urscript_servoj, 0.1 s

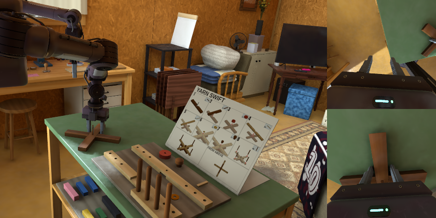R joints 77 -6 -115 67 -63 -3 118, 434 72 12, 0 0 -100, 74 -67 0, 49. L joints 111 70 -117 102 -81 5 103, 448 387 205, 0 0 -100, -30 -95 0, 52. Torso joints 839. Base. Camera -63 -1128 647, 55 76 -36, 83 -56 9
servoj([1.3516, -0.1122, -2.0151, 1.1704, -1.1050, -0.0460, 2.0613]) # right
rq_move(141) # right
servoj([1.9323, 1.2232, -2.0457, 1.7747, -1.4132, 0.0894, 1.7956]) # left
rq_move(134) # left
set_torso([0.839])
set_base([0.000, 0.000, 0.0000])

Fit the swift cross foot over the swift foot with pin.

servoj([1.3514, -0.1128, -2.0152, 1.1704, -1.1041, -0.0464, 2.0614]) # right
rq_move(129) # right
set_base([0.000, 0.000, 0.0006])
